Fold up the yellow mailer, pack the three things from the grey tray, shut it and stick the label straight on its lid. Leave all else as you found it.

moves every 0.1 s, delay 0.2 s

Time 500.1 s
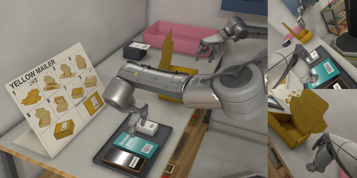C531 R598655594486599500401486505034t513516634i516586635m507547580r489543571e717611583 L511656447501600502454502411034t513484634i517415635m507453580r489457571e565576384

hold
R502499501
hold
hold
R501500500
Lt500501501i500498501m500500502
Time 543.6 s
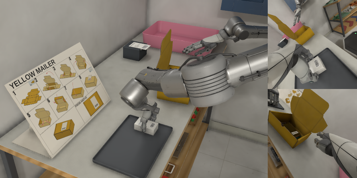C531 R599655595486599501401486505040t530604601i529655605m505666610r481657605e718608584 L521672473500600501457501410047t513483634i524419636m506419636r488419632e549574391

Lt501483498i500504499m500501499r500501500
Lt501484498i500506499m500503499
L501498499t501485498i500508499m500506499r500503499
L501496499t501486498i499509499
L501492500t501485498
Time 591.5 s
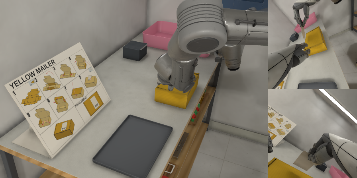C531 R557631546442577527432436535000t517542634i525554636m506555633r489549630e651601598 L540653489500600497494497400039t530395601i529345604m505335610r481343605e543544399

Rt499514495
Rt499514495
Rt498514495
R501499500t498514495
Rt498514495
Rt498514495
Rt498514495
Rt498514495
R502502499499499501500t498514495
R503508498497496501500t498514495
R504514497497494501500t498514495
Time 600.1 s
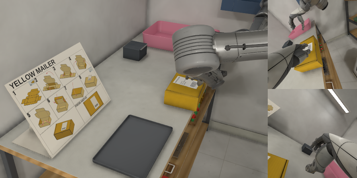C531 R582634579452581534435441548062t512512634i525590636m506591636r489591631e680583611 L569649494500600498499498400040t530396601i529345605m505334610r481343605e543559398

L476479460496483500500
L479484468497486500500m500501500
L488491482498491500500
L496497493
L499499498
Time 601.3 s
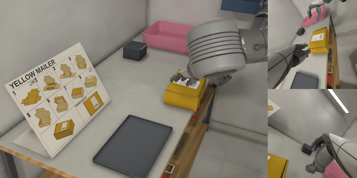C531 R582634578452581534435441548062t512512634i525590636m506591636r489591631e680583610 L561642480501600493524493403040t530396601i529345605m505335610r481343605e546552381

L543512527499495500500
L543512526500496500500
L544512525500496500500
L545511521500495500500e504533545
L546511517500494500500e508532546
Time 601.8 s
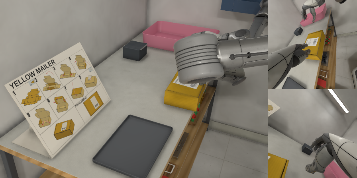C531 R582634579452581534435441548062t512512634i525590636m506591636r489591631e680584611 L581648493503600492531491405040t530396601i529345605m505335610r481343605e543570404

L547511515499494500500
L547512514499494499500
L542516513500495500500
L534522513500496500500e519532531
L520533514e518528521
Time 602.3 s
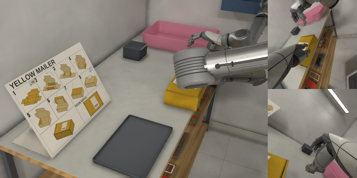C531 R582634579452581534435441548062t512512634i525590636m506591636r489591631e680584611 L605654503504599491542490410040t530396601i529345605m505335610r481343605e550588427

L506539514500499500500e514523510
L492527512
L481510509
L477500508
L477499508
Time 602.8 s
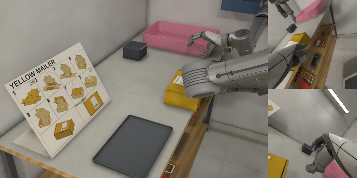C531 R582634579452581534435441548062t512512634i525590636m506591636r489591631e680584611 L609669511505599490544489411040t530396601i529345605m505335610r481343605e555596432

L476499509r497499499e493488497
L476499509r497498498
L478499508r496498498
L481499506r497498497
L487498504r497498497
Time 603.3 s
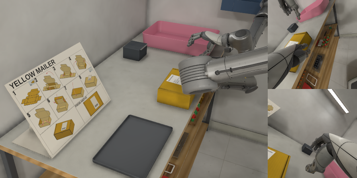C531 R582635579452581534435441548062t512512634i525590636m506591636r489591631e680584611 L597669515505599490544489411040t530396601i529345605m505335610r483345607e552591430

L493498502r497497497
L497499500
Lr498498497
Lr498498497
Lr499499498
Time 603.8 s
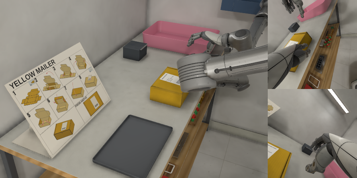C531 R582634579452581534435441548062t512512634i525590636m506591636r489591631e680584611 L592669517505599491544489411040t530396601i529345605m505335610r480343605e551590430

L503497497r501498497
L512488489r501498498e498495499
L520476481r501499498e495490497
L515465476e491481492
L502461476500501500500r500498497e487472485
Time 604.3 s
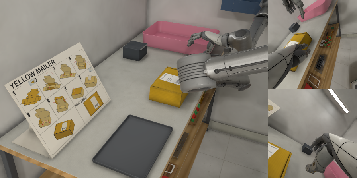C531 R582634579452581534435441548062t512512634i525590636m506591636r489591631e680584611 L595666515505599491544490411040t530396601i529345605m505335610r480344606e550588429

L484465476500502500500r500497497
L470473476500504500500
L461478476500505500500
L458481476500505500500r500498498
L459482477500504500500r500499499
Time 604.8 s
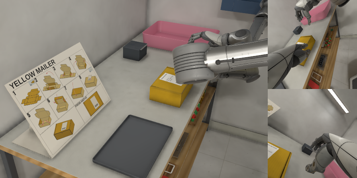C531 R582635579452581534435441548062t512512634i525590636m506591636r489591631e680584611 L587648501504600492540491409040t530396601i529345605m505335610r481343605e544573413

L463484479500504500500r500499499e497465463
L475489485
L488495493
L497499498500500500500
L500499499
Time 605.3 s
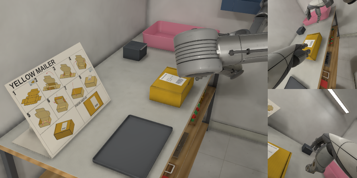C531 R582634579452581534435441548062t512512634i525590636m506591636r489591631e680584611 L572642493503600492535491407040t530396601i529345605m505335610r481342604e543560397

hold
hold
hold
hold
hold
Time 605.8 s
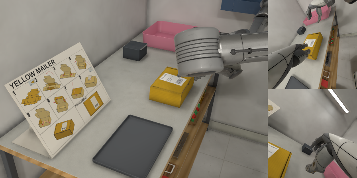C531 R582634579452581534435441548062t512512634i525590636m506591636r489591631e680584611 L572642493503600492535491407040t530396601i529345605m505335610r481342604e543560397

hold
hold
hold
hold
hold
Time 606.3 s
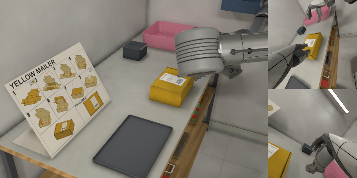C531 R582634579452581534435441548062t512512634i525590636m506591636r489591631e680584611 L572642493503600492535491407040t530396601i529345605m505335610r481342604e543560397

done
